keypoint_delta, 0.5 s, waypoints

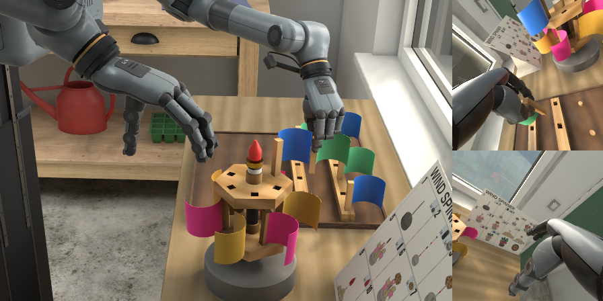R -70 432 833, 21 98 -7, 93 -22 -29, 96, tips 17 -13 122, 29 106 123, 6 107 125, -18 107 121. L 200 654 1278, 0 100 -6, -34 6 94, 0, tips 16 -35 123, 24 -56 124, 6 -45 64, -13 -42 56. Base. Camera 812, 1 47 88, 100 -2 0

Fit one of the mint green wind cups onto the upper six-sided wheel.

R501500499499501500499501500t500500500i500500500m500500500r500500500 L574431370503501502497501500t505484495i499515493m500500500r500500500
